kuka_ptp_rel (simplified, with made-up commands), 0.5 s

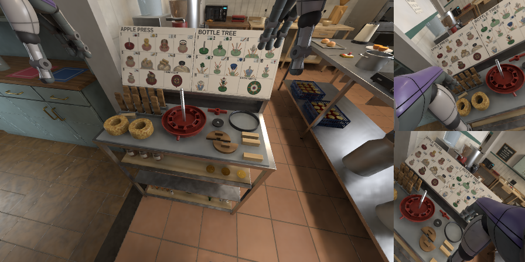R joints 123 47 -51 123 87 -116 70, 388 -155 421, 1 0 -100, 100 0 1, 96, tips 15 -12 123, 21 106 124, 4 106 125, -13 107 122. L joints 105 54 -36 119 77 -116 51, 423 237 399, 2 0 -100, -100 0 -2, 96, tips 15 12 123, 21 -106 124, 4 -106 125, -13 -107 122. Torso joints 482. Base. Head -2 47. Camera 139 -3 493, 69 -3 -73, -4 -100 0

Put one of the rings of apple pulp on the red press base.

R: PTP_REL {A1 -1.55, A2 -0.11, A3 -0.22, A4 -0.73, A5 -0.31, A6 0.22, A7 -0.58}
L: PTP_REL {A1 -1.59, A2 -0.54, A3 -0.03, A4 -0.83, A5 -0.60, A6 -0.11, A7 -0.53}
SET_torso({t1 3.9})
